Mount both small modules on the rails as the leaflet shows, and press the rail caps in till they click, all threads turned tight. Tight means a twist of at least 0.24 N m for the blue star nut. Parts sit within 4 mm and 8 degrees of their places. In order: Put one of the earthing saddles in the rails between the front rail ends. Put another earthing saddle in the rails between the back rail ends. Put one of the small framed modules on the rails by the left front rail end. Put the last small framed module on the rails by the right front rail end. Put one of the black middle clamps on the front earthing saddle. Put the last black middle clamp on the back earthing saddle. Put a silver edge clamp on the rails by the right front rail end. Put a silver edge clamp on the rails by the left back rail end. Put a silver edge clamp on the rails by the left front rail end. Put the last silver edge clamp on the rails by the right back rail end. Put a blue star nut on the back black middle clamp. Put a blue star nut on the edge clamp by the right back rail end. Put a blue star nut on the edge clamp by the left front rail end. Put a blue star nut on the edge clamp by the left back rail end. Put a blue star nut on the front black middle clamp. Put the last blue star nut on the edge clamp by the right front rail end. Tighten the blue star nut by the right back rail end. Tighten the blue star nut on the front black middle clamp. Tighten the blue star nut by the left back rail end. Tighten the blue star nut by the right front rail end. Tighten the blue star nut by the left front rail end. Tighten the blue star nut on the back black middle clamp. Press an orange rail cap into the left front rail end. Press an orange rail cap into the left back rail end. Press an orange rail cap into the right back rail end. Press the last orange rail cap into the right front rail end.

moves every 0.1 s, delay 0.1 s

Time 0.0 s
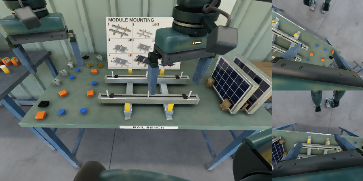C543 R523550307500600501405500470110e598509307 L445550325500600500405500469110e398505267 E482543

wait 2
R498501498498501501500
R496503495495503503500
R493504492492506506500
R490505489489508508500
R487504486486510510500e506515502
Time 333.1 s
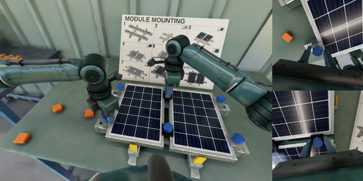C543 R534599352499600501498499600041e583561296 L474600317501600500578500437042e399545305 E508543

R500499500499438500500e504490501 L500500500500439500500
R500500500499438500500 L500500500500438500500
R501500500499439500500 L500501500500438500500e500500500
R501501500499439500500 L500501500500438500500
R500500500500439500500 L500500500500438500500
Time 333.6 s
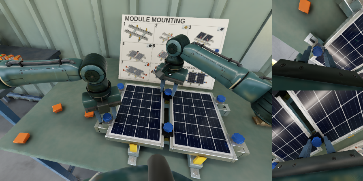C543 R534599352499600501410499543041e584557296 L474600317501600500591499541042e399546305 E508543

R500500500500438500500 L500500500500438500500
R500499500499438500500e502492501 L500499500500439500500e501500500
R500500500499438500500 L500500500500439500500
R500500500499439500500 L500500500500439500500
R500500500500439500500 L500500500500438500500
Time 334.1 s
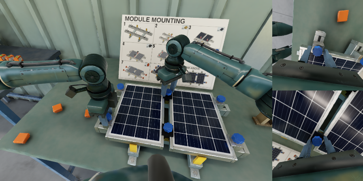C543 R534599352499600501421500438041e586554297 L474600317501600501504499600042e399546305 E508543

R500500500500439500500 L500500500500438500500e502499501
R500500500499438500500e501493501 L500500500500439500500
R500500500499438500500 L500500500500439500500
R500499501500439500500 L500500500500439500500
R500500500500439500500 L500500500500438500500
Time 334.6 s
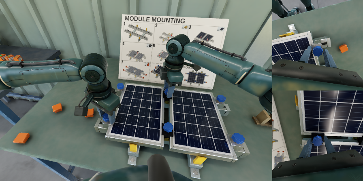C543 R534599352499600501520501402041e586551297 L474600317500600501413500549042e400547305 E508543

R501500500499439500500 L501500500500438500500
R501500500499438499500e501493500 L500500500500438500500
R500500500500438500500 L500500500500439500500
R500500500500438500500 L500500500501439500500e500500500
R500501500499439500500 L500500500501438500500
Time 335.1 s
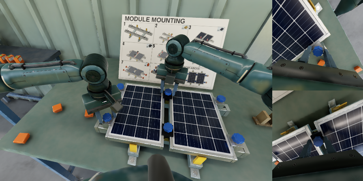C543 R534599352499600501597501474041e587549297 L474600317500600500418500443042e400549305 E508543

R500500500499443500460 L500500500500442499460
R500500500500463500500 L500500500500463499460
R500500500500485500500 L500500500500486500461
hold
hold
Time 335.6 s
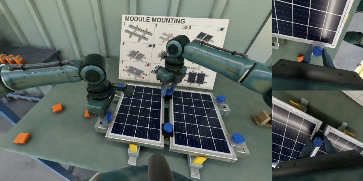C543 R535599352499600501587500549041e587549297 L474600317501600500481500402032e400550305 E508543

hold
hold
hold
R499500499500504500500 L501500500500504500500
R499500499500524500500 L501500500500525500500
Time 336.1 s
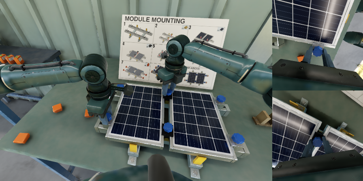C543 R535599352499600501588500548031e587549297 L474600317501600500480500402032e400550305 E508543

R499500499501547500500e500500500 L501500500500547500500e500495501
R499500499501560500500 L501500500500559500500
R498500499501562500500 L501500500500562500500
R498500499501562500500 L501500500500563500500
R498500499501562500500e499503500 L501500500500563500500
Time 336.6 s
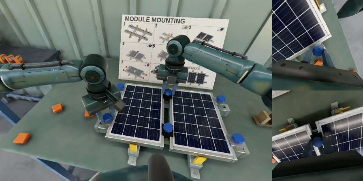C543 R535599352499600501593501464031e587550297 L474600317501600500412501452032e400549305 E508543

R498500499501562500500 L501500500500563500500
R497500499501562500500 L501500500500563500500e500494501
R497500500501562501500 L501500500500563500500
R497500500501563501500e499502500 L501500500500563500500
R497500500501563501500 L501500500500563500500
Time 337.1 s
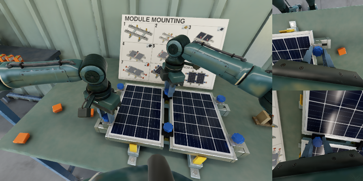C543 R535599352500600501510501400031e586552297 L474600317501600501418500557032e399547305 E508543

R497500500502562501500 L501500500500563500500
R497499501502562501500 L501500500500563500500
R497499501502562501500 L501500500500563501500
R497499501502563500500e499502500 L501500500500563501500
R497499501502563500500 L501500500500563500500e501495501
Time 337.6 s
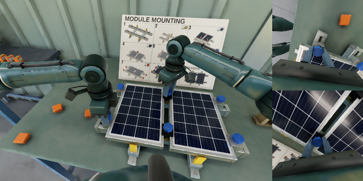C543 R535599352499600500415499447031e586555297 L474600317500600501514499599032e399547305 E508543

R497499501502562500500 L501500500500563500500
R497499501502562500500 L501499500500563500500
R497499502502562499500 L501499500499563500500
R498499501502562499500 L501499500499563500500
R498499501502563500500 L501499500500563500500e502497501
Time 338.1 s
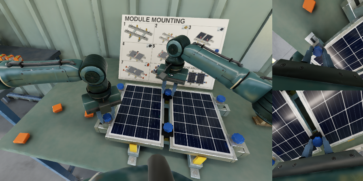C543 R535599352499600500415499552031e585557296 L474600317501600501595499532032e399546305 E508543

R498499501501563500500e497504500 L501499500500562500500
R498499501501562500500 L501499500500562501500
R498498501501562500500 L500499500500563501500
R498498501502562500500 L500499500500563500500
R498498501502558500500 L500499500500559500500e500496500
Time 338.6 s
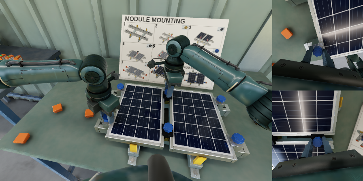C543 R535600352499600500508500600031e583561296 L474600317501600501571500429032e399545305 E508543

R498498500501538500500 L501499500500538500500
R498498500501516500500
hold
L501499500500500500500
hold
R498498500501496501510 L501499500500496500510
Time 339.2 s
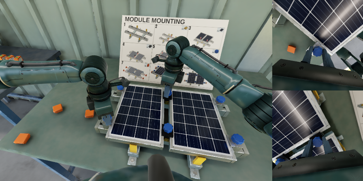C543 R535600352500600500551500586031e582563295 L474601317501600500533500406032e399545305 E508543

R498498500501477501500 L501499500500478500509
R499499500500456500500 L500500500500458501500
R500500500500445500500e505492502 L499500500500447500500
R500500501500443500500 L499500500500445500500e500500500
R501500500499442500500 L500500500500445500500
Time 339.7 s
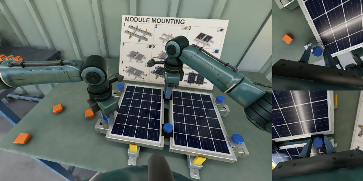C543 R534600352499600501501499600041e583561296 L474600317501600501574500433041e400546305 E508543

R500500500499442500500 L500500500500445500500
R500500500499442500500 L500500500500445500500
R500500500499442500500e503491501 L500500500500445500500e500500499
R501500500500442500500 L500500500500445500500
R501500500500442500500 L500500500500445500500
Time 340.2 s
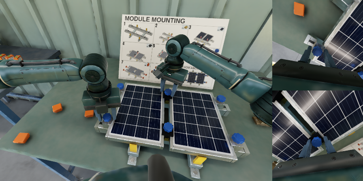C543 R534599352499600501414499551041e584557296 L474600317501600500597499525041e400545305 E508543

R500500500499442500500 L500500500500445500500
R499500500499442500500 L500500500500445500500e500501500
R499500500499442500500 L500500500500446500500
R501500500499442500500 L500500500500445500500
R500500500499443500500e502493501 L500500500500445500500e501500499
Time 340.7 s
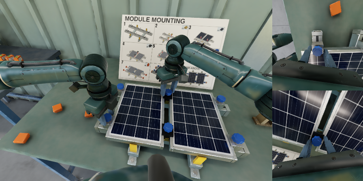C543 R534599352499600501412500452041e585555297 L474600317501600500533499594041e400546305 E508543

R500500500500442500500 L500500500500445500500
R500500500500442500500 L500500500500445500500
R500500500499442500500 L500500500500445500500
R500500500499442500500 L500500500500445500500
R500500500500442500500e502494500 L500500500500445500500e500499500
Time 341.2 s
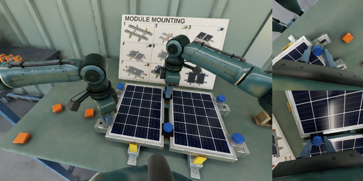C543 R534599352499600501497501400041e586552297 L474600317501600500439500579041e399547305 E508543

R501500500500442500500 L500500500500446500500
R501499500500447500460 L500500500500449500460
R500500500500466500500 L500500500500467500500
R500500500500486500500 L500500500500487500500
hold
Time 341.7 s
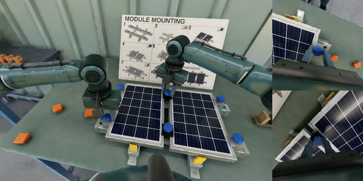C543 R535599352499600501577501437031e587550297 L474600317500600500400500505031e400548305 E508543

R499500501500504500500 L501500499500504500500
R499500501500521500500 L501500499500524500500
R499500501501539500500 L501500500500546500500
R499500501501549500500e499501501 L501500500500557500500e500496500
R499500501501552500500 L500500500500560500500
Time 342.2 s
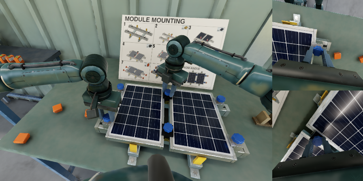C543 R535599352499600501560501420030e586551297 L474600317500600501406500534030e400548305 E508543

R499500501501552500500 L500500500500560500500
R499500501501551500500 L500500500500559500500
R499500501502550499500 L500500500500559500500
R499500500502550499500e500501500 L500500500500559500500e500495500
R499500500502550499500 L500500500500559501500
